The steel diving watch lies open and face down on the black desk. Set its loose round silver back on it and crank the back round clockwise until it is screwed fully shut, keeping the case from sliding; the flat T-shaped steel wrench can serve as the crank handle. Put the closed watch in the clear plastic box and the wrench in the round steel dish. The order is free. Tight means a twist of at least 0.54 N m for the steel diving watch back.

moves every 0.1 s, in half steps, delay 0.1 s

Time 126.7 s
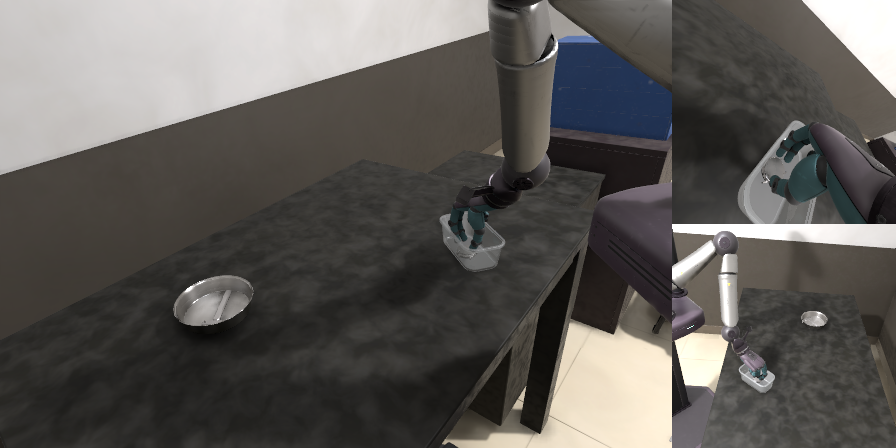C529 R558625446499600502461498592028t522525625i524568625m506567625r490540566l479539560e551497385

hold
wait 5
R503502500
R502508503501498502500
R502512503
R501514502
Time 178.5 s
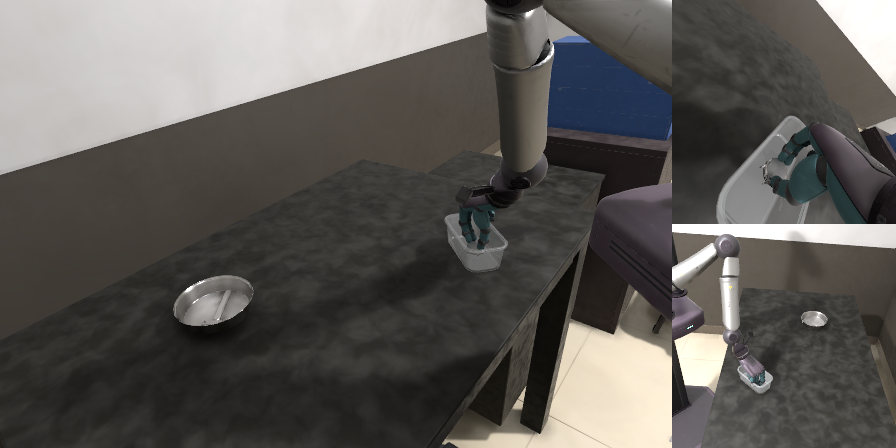C529 R563628450505600501468501595021t515526624i519562625m506562624r490540566l479539559e550500388

R521536488496510491500i504500501
R520536491495510489500i504499501
R519536489i504499501
Ri502499501
Ri501500500
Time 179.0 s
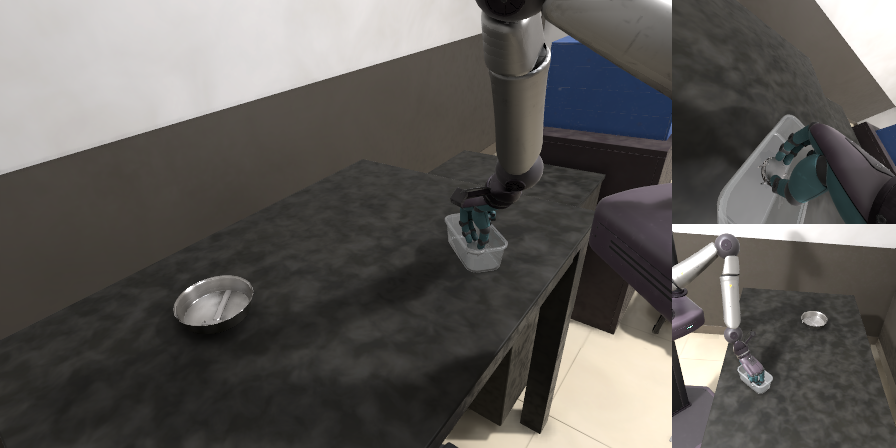C529 R564628450508600502473500596025t516526624i523561626m507569629r490540566l479539559e548501384

hold
hold
R519536489i498501500
R520534491491502494500i496501501
R522534489490502493500i496500501
R526532491491502491500i496495501
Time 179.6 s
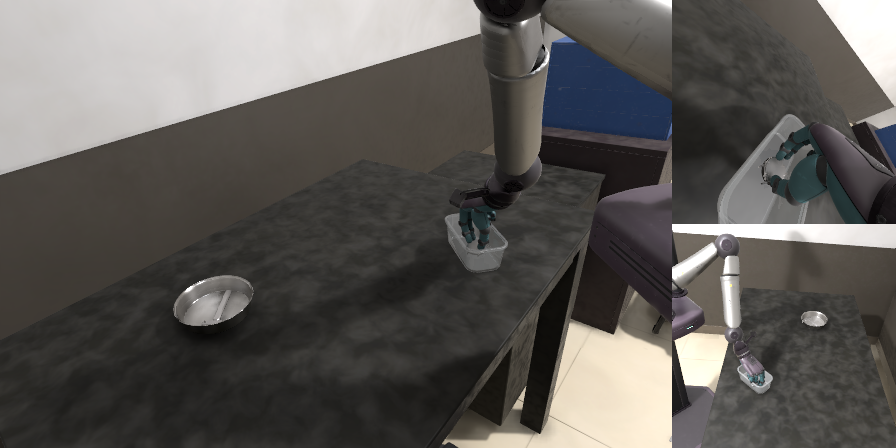C529 R563628450509600501473502596027t514526624i521562624m506575630r490541566l479539559e549500384

Ri497492500
R525532490i498491500
hold
hold
hold
